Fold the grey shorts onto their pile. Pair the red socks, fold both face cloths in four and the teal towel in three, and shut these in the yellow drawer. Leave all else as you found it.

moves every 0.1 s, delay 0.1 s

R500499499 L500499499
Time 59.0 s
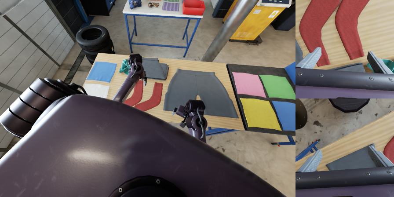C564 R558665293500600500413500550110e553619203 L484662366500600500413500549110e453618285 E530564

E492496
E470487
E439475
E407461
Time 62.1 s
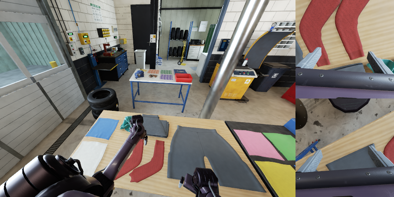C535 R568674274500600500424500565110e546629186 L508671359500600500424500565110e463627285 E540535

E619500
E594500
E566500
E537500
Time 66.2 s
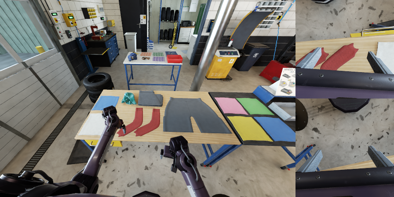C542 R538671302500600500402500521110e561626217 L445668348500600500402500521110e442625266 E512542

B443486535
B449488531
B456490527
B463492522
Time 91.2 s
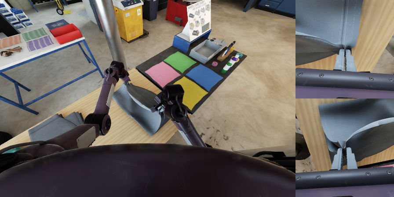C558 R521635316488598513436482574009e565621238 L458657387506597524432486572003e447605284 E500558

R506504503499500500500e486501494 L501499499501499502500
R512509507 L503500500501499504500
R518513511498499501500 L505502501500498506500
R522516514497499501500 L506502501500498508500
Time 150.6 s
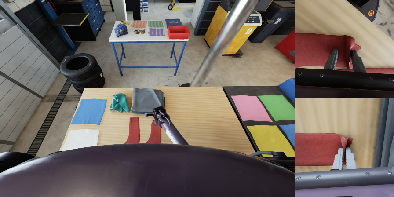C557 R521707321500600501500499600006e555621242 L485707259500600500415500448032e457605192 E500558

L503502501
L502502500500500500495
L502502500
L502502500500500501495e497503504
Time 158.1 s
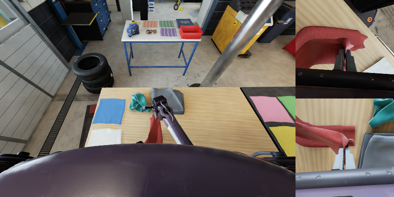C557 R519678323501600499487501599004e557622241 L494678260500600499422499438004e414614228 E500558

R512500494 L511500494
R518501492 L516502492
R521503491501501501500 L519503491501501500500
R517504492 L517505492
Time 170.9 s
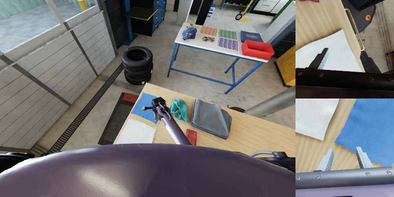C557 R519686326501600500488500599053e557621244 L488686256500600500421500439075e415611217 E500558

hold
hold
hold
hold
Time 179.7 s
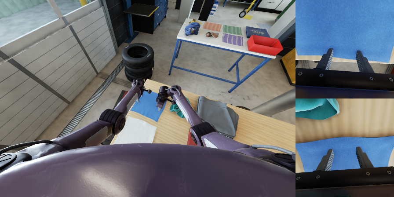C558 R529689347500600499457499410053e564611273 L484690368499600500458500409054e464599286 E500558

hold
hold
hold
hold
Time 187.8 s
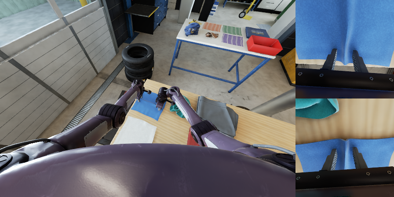C557 R529691348500600500457500410031e564611276 L485691369500600500458500409031e465596290 E500558

L498502496
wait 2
R501503497
hold
L498503496
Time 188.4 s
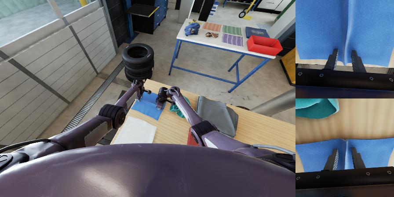C557 R529691348500600500457500410031e564611275 L485691369500600500458500409031e464597290 E500558

hold
L498502496
hold
hold
R500504497
hold
R501503497 L498503496
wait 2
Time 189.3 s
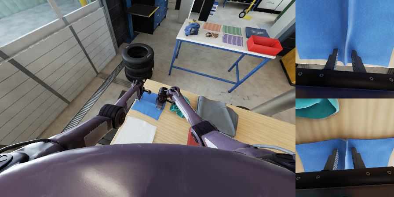C557 R528691348500600500457500410031e564611275 L485691369500600500458500409031e464597290 E500558

hold
L498502496
R500504497
hold
hold
R501503497
L498503496
hold
R500504497
L498502496
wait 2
R501503497
L498503496
hold
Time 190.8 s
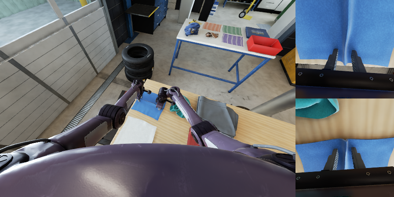C557 R529691348500600500457500410031e564611275 L485691369500600500458500409031e464597290 E500558

hold
R500504497
hold
L498502496
hold
R501503497
L498503496
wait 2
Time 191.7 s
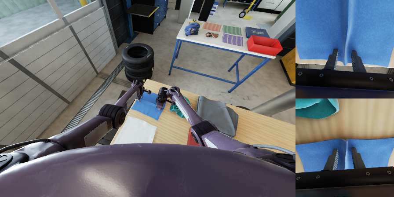C557 R529691348500600500457500410031e564611275 L485691369500600500458500409031e464597290 E500558

hold
hold
L498502496
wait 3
L498503496
R500503497499500500494 L498503496500500500494
hold
hold
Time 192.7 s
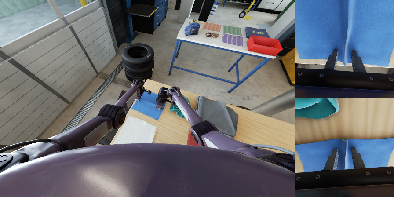C557 R528691348500600500457500410031e564611275 L485691369500600500458500409031e464597290 E500558

L498502496
hold
R500503497500500500497 L498502496500500500497
R501503497500500500490
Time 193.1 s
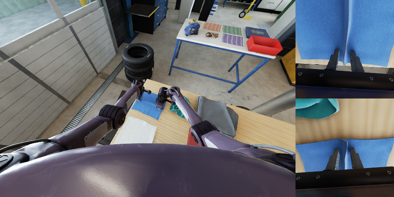C557 R528691348500600500457500410017e564611275 L485691369500600501458501409023e464597289 E500558

L499503496
R501503497499500499509
hold
L498502496
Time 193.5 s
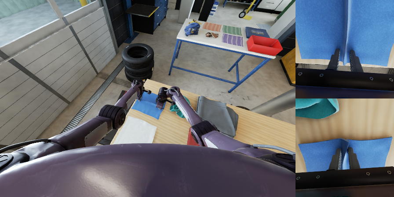C557 R529691348500600500457500410016e564611275 L485691369500600501458501409023e465597290 E500558

L498502496500501500503
hold
R500504497500500500500
R500504497500500500494 L499502496499500501493
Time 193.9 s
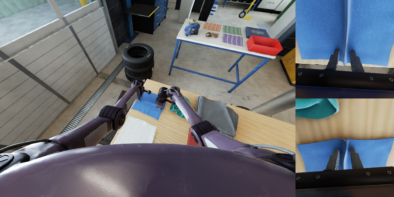C557 R529691348500600500457500409025e564611275 L485691369500600501458501409025e464598289 E500558

hold
R500503497 L499503496500500500500
L499502496500500500504
hold
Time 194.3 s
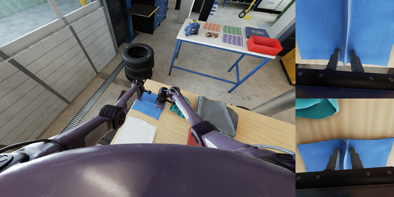C557 R529691348500600500457500410019e564611275 L485691369500600501458500409019e465597289 E500558

hold
R500503498499500500494 L499502496500500500493
hold
R500503497500500500500
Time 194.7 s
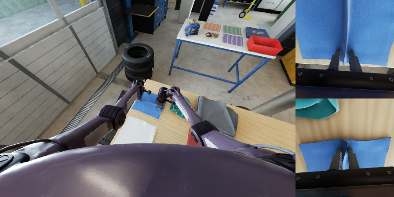C557 R529691348500600499457500409014e564611276 L485691369500600501458501409020e465598289 E500558

L499502496499500500504
hold
hold
R500504497499500500493 L498501496500500500493
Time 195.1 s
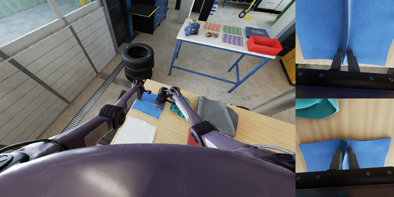C557 R529691348500600500457500409014e564611275 L485691369500600500458500409013e464597289 E500558

R500504498499500500493 L498502496500500500493
R500503497500500500493 L499502497500500500493
L499502497500500500495
R501504498
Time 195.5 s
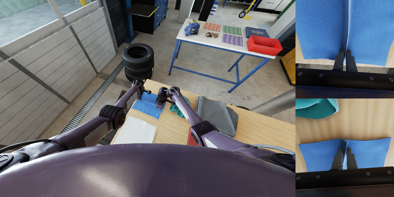C557 R528691348500600500458500409006e564611275 L485691369500600501458501409006e464598289 E500558

hold
hold
L499502496499500500490
hold
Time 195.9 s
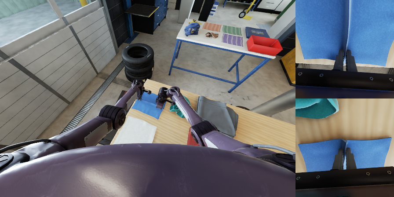C557 R529691348500600500458500409006e564611276 L485691369500600501458501409004e465597290 E500558

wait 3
R501503498
hold
hold
L499503497
R501504498
L498502496
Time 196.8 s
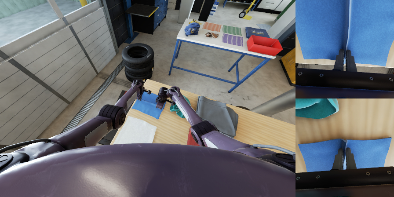C557 R529691348500600500458500409006e564611276 L485691369500600500458500409004e465596290 E500558

hold
hold
hold
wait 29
L499503497
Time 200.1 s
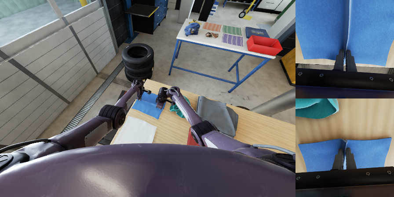C557 R529691348500600500458500409006e564611276 L485691369500600500458500409004e464597290 E500558

hold
hold
R501505498 L499502496
hold
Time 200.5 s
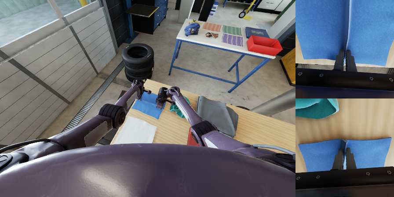C557 R529692348500600500458500409006e564611276 L485691369500600500458500409004e465597290 E500558

hold
R501497497 L498494496500500500500
R501488497501500499500 L498485496501500499500
R500476497503500499500 L498475497503501499500e493519480
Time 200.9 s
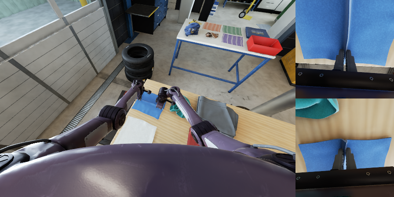C558 R529690347500600500458500409006e564612273 L485690368500600501458501409004e464601284 E500558

R500468496504500498500 L498468496503501499500e491516482
R500469496503500498500 L498469496503500499500e492511487
R500473499503500498500 L499473498503500498500e493508491
R501478502505499498500 L499478501505499498500e495506492
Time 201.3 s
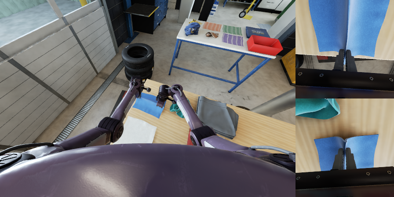C557 R529676347503600506458507410006e561614270 L484676367503600506458507410004e460609277 E500558

R501482504507497497500 L499482503507496498500
R503484507509494496500 L500484504509494497500
R505485512510493496500 L501485505510493497500e495508488
R505486517510493497500 L501487506511493497500e493507490
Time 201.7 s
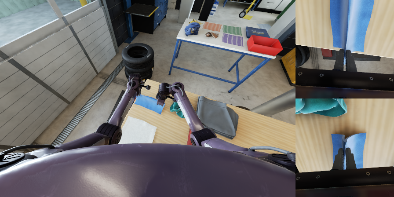C558 R530670349506598517464518409006e567614268 L485669369506598517464518408004e458612271 E500558

R505487521510492497500 L501488508511493496500e495505491
R507490525511492496500 L501490511511492496500
R508492526511493497500 L501492511511492496500
R507495522508494498500 L502495509509494497500
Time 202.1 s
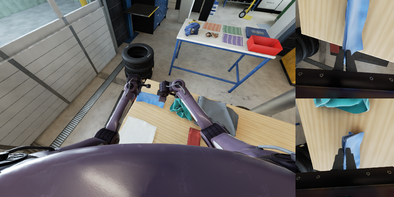C558 R533665361509593536477537410006e579608274 L486664374508593535477536410004e457614267 E500558

R504497516506495498500 L501497505506496498500
R502498508 L499498502504497499500
hold
L499499499
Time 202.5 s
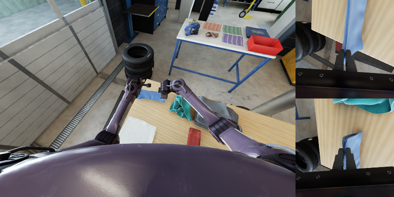C558 R534664366509591541482542411006e582605276 L486664375509591541482542411004e457615265 E500558

hold
hold
hold
hold
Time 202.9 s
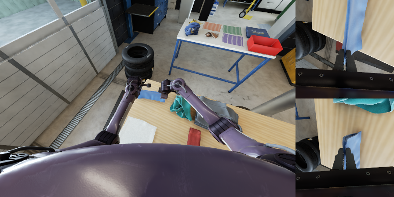C558 R534664366508591541482541411006e582605276 L486664375508591541482542411004e457615265 E500558

hold
hold
hold
hold
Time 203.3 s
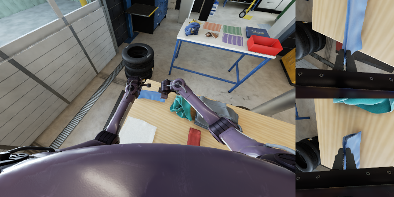C558 R534664366508591541482541411006e582605276 L486664376508591541482542411004e457615265 E500558

hold
hold
hold
R500499499501500500500
R499500496503500499500 L498501496502500500500
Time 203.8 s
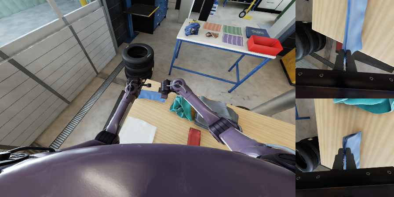C558 R534664366508591541481542411006e583605276 L486664375508591541482542411004e457615265 E500558

R498502492504500499500 L498503492504500499500
R497504488506500499500 L497506488506500499500
R496505485508500498500 L497507486508500499500
R496506484509500498500 L497508485509500498500
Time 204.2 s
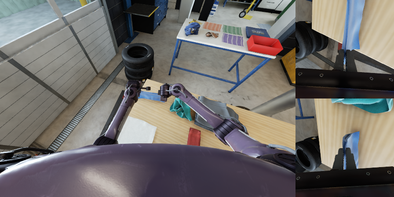C558 R533666362510587549482550415006e589604274 L485666371510587548482549415004e455618257 E500558

R496506484509500498500 L496508485509500498500
R496508484508500498500 L496509485509500498500
R496508485508500499500 L497509485509500498500
R496508485508499499500 L497508485509500498500e492503477
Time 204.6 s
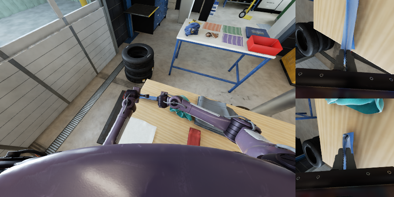C557 R532670355512579559484561422005e596599275 L484670365512580559484560422004e453621245 E500558

R497509485508500498500 L497508485508500498500
R497510485508500498500 L496509486508500498500
R496510486508500499500 L496510487508500499500
R497510487507500499500 L497510487507500499500
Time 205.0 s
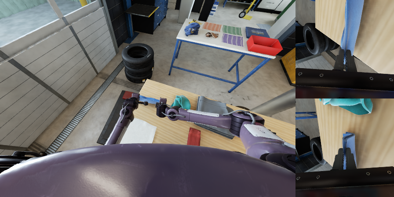C557 R530675349514571569485570430005e597593281 L482675359514572568485569430004e450621235 E500558

R497511486506500499500 L497511487506500499500
R497512486505500499500 L497512487506500499500
R497513487505500498500 L497513487506500498500
R497513487506500498500 L497513487506500498500
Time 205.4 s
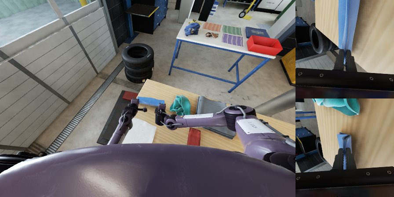C557 R529680344515565574487576436005e591592286 L481680354515566574486576436004e449621229 E500558

R497513488506500499500 L497513488506500499500
R498514489505500499500 L497514488506500499500
R498513489504500499500 L498513489505500499500
R498511490503500499500 L498511491504500499500
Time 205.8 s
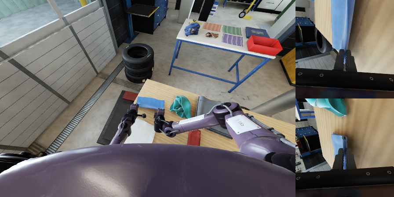C557 R528686339516559579488581442005e583594289 L480686349516559579488581442004e448620225 E500558

R499508493502500499500 L499507494
R499504496 L499504496501500500500
hold
hold
